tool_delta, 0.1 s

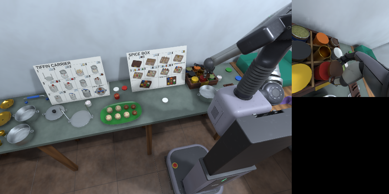R 434 817 857, 0 100 0, 63 0 78, 45, tips 13 10 105, 20 68 105, 6 68 105, -8 36 47. Base. Camera 916, -2 78 62, 100 2 0

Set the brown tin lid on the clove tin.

R500500500500500500486t501510499i499494499m500496500r500501500 B500477500
